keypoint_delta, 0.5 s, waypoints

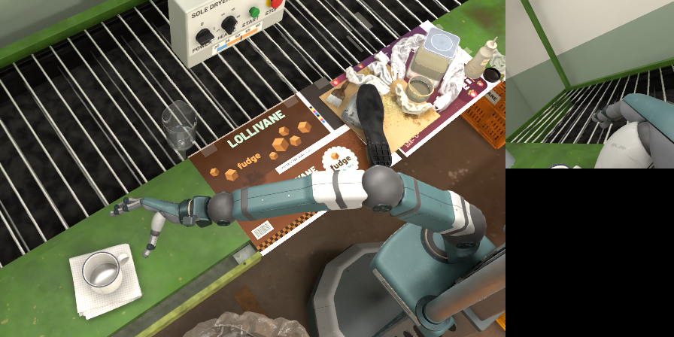R -199 1227 450, -69 42 -59, -65 0 76, 96, tips 15 -19 119, 21 112 121, 4 113 121. Camera 1389, 7 89 46, 100 -8 0

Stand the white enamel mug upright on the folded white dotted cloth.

done
